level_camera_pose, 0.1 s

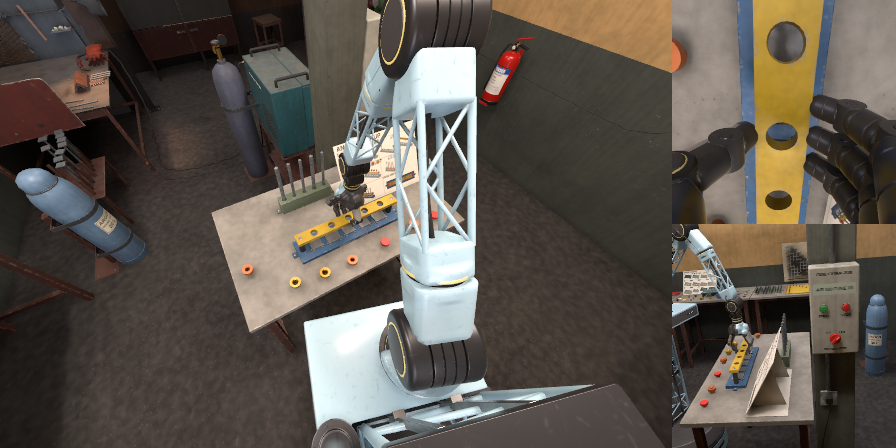R 51 815 617, -2 100 0, -47 -1 88, 42, tips 0 -35 176, 30 30 178, 0 30 178, -30 30 178. Camera 929, 0 82 58, 100 0 0
R513704404498600500453499588042t500500500i500500500m500500500r500500500

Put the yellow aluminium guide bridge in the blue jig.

R513704404498600500453499588047t500491507i500527506m500519506r500531506
